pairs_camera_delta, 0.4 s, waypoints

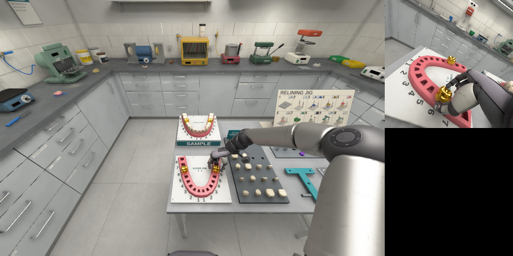R 107 186 589, -9 92 39, -97 -17 18, 27, tips 13 11 105, 12 64 106, 6 37 55, -8 35 49. Base. Camera 566, 0 -74 -67

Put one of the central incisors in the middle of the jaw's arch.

position x=+0 y=-25 z=-23 grip=-1 thumb thumb_x=+0 thumb_y=+1 thumb_z=+0 index index_x=+0 index_y=+2 index_z=+0 middle middle_x=-1 middle_y=+0 middle_z=+8 ring ring_x=+0 ring_y=-1 ring_z=+6 | base forward=+0 left=+1 turn_left=+0.0
